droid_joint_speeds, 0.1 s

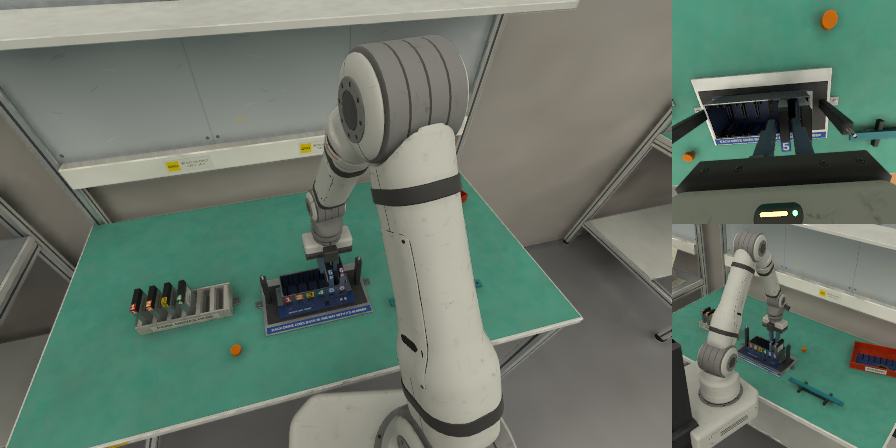R joints -19 30 122 0 29 8, 475 143 112, 0 0 -100, 20 -98 0, 22. Torso joints 565. Base. Camera 4 146 775, 68 -4 -73, -5 -100 0

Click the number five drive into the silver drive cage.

[0.00, -0.02, 0.00, 0.00, 0.02, 0.00, 0.75, -0.001, 0.000, 0.000, 0.00]
